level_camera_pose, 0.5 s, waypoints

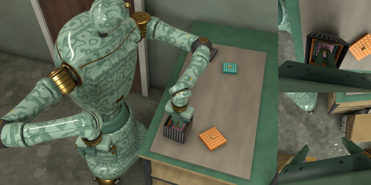R -208 931 531, 1 100 0, 98 -1 -21, 110. L 102 1052 746, 0 100 -1, 88 0 -47, 11. Camera 1121, -5 74 67, 100 7 0
R448733383501600500598499479110 L525763437500600499588500453011

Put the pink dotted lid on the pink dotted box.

L525763437500600499588500453007
